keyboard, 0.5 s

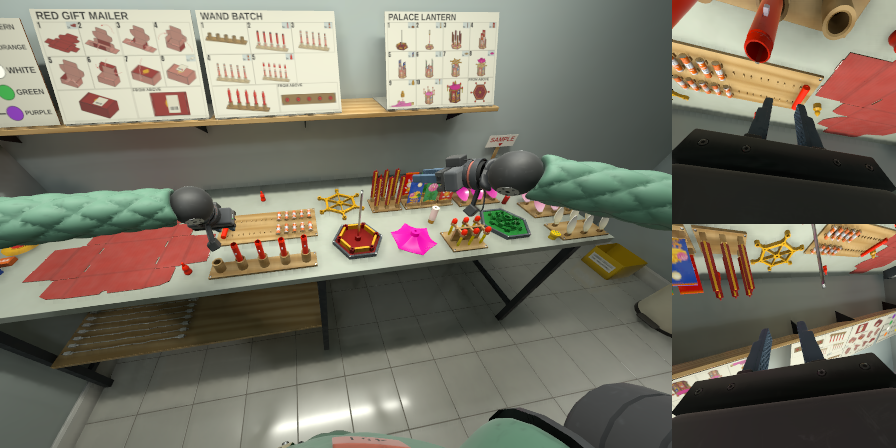R 238 311 549, -57 42 70, -78 0 -63, 36. L -353 486 527, -10 84 54, -99 -1 -16, 32. Base. Camera 613, 0 66 75, 100 0 0

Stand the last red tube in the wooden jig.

L> a53 f25 w81 k38 l6
